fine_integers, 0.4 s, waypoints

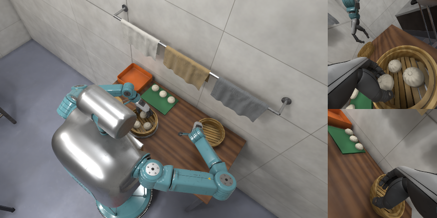R 462 -239 132, 0 0 -100, 97 26 0, 36, tips 15 21 125, 21 72 125, 4 72 125. L 389 98 75, 1 0 -100, -26 97 0, 44, tips 15 -16 124, 21 -75 125, 4 -75 125. Base. Camera -130 -379 1372, 42 27 -87, 62 -79 6
46164,-23941,13221,-19086,-24939,-14,3557,1522,2144,12471,2097,7200,12524,441,7201,12539,38949,9788,7500,-4059,31095,-43,4424,1524,-1556,12426,2126,-7479,12502,405,-7481,12506,0,0,0

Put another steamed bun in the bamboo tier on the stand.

46167,-23935,13223,-19086,-24941,-13,3564,1531,2139,12467,2094,7207,12521,463,7136,12519,38915,9788,4595,-4082,31102,-36,2971,1578,-2072,12376,2117,-7118,12450,402,-7329,12477,21,-18,0
